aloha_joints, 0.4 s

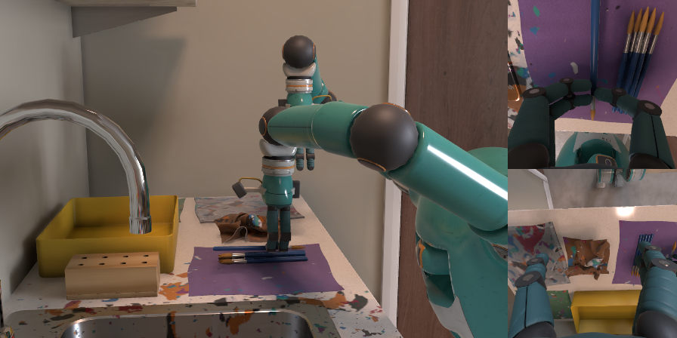R joints 142 80 -63 110 128 -115 -17, 386 -209 176, -1 0 -100, 0 100 0, 126, tips 0 -75 146, 12 74 147, -12 74 147. L joints 149 53 -94 100 -63 84 -15, 477 37 44, 4 0 -100, 0 -100 0, 3, tips 0 11 129, 12 -9 130, -12 -8 130. Torso joints 331. Base. Camera 637 1159 412, -11 -98 -18, -99 11 -1
[2.594, 0.916, -1.637, 1.741, -1.093, 1.462, -0.270, 0.02, 0.000, 0.011, 0.129, 0.012, -0.009, 0.130, -0.012, -0.008, 0.130, 2.485, 1.400, -1.091, 1.918, 2.235, -2.003, -0.298, 1.00, 0.000, -0.075, 0.146, 0.012, 0.074, 0.147, -0.012, 0.074, 0.147, 0.331, 0.000, 0.000, 0.000]

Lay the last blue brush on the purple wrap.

[2.600, 0.823, -1.623, 1.700, -1.083, 1.450, -0.216, 0.00, 0.000, 0.010, 0.128, 0.012, -0.007, 0.129, -0.012, -0.006, 0.129, 2.483, 1.401, -1.092, 1.919, 2.235, -2.002, -0.299, 1.00, 0.000, -0.075, 0.146, 0.012, 0.074, 0.147, -0.012, 0.074, 0.147, 0.332, 0.000, 0.000, 0.000]
